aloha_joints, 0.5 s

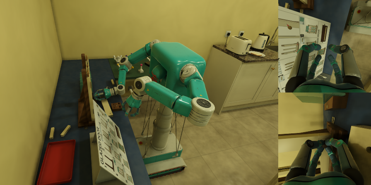R joints 50 31 -85 88 -31 -72 -25, 578 -140 811, 98 -1 -19, -13 71 -70, 8, tips 0 -10 123, 11 0 122, 0 11 123, -10 0 122. L joints 53 81 -44 128 84 -77 111, 413 300 980, 28 -16 -95, -61 -79 -5, 30, tips 0 22 124, 22 0 123, 0 -22 123, -22 0 123. Torso joints 435. Base. Camera 596 988 1585, -27 -79 -55, -96 28 7
[0.932, 1.420, -0.770, 2.230, 1.466, -1.346, 1.944, 0.24, 0.000, 0.022, 0.124, 0.022, 0.000, 0.123, 0.000, -0.022, 0.123, -0.022, 0.000, 0.123, 0.873, 0.539, -1.477, 1.544, -0.541, -1.252, -0.433, 0.06, 0.000, -0.010, 0.123, 0.011, 0.000, 0.122, 0.000, 0.011, 0.123, -0.010, 0.000, 0.122, 0.435, 0.000, 0.000, 0.000]

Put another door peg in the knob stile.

[0.933, 1.418, -0.770, 2.226, 1.466, -1.347, 1.942, 0.24, 0.000, 0.022, 0.124, 0.021, 0.000, 0.124, 0.000, -0.022, 0.123, -0.022, 0.000, 0.123, 0.878, 0.529, -1.474, 1.512, -0.537, -1.230, -0.427, 0.00, 0.000, -0.009, 0.122, 0.009, 0.000, 0.121, 0.000, 0.008, 0.121, -0.007, 0.000, 0.121, 0.435, 0.000, 0.000, 0.000]
